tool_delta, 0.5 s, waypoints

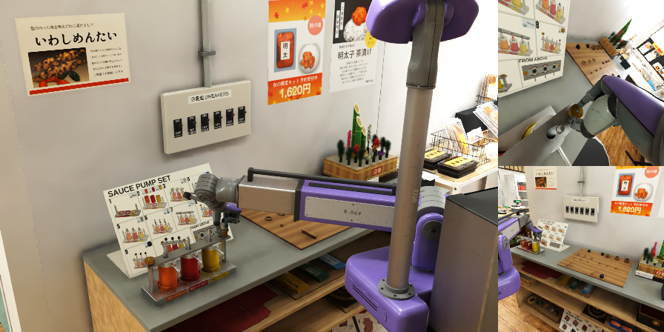R -85 782 1441, 0 100 0, 48 0 87, 6, tips 18 27 122, 16 64 122, 7 33 70, -8 29 64, -17 31 57. Base. Camera 925, 0 36 93, 100 0 0

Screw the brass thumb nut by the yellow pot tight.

R503499500500499442503t500498500i499502500m500499500l501500501 B500500500
